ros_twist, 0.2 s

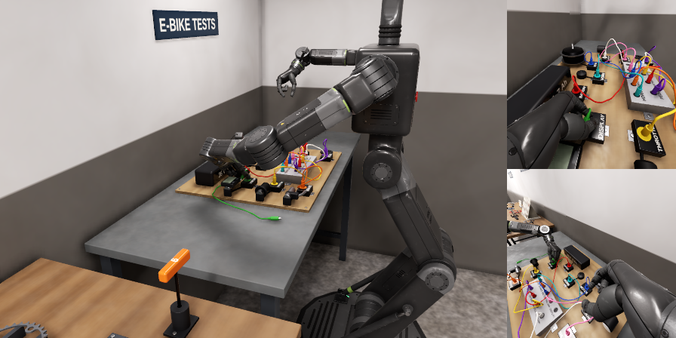R 429 -400 1113, -29 50 -82, 86 50 0, 12, tips 15 28 124, 15 66 125, 6 43 74, -10 40 66, -21 39 59. L 458 32 869, -52 -27 -81, -47 88 1, 0, tips 20 -50 122, 16 -56 125, 7 -44 71, -10 -40 62, -21 -39 56. Base. Camera -79 1299 1421, 35 -87 -35, -93 -37 -2

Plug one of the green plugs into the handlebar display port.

right_twist: {linear: {x: 0.000, y: 0.000, z: 0.000}, angular: {x: 0.00, y: 0.00, z: 0.00}}
right_gripper: {position: 0.012}
right_thumb: {thumb_x: 0.000, thumb_y: 0.000, thumb_z: 0.000}
right_index: {index_x: 0.000, index_y: 0.000, index_z: 0.000}
right_middle: {middle_x: 0.000, middle_y: 0.000, middle_z: 0.000}
right_ring: {ring_x: 0.000, ring_y: 0.000, ring_z: 0.000}
right_little: {little_x: 0.000, little_y: 0.000, little_z: 0.000}
left_twist: {linear: {x: 0.000, y: 0.002, z: 0.082}, angular: {x: 0.00, y: 0.00, z: 0.00}}
left_gripper: {position: 0.000}
left_thumb: {thumb_x: -0.009, thumb_y: 0.042, thumb_z: 0.040}
left_index: {index_x: -0.012, index_y: -0.037, index_z: 0.039}
left_middle: {middle_x: 0.000, middle_y: -0.001, middle_z: -0.009}
left_ring: {ring_x: 0.000, ring_y: 0.000, ring_z: -0.005}
left_little: {little_x: 0.003, little_y: 0.000, little_z: -0.012}
cmd_vel: {linear: {x: 0.000, y: 0.000}, angular: {z: 0.00}}
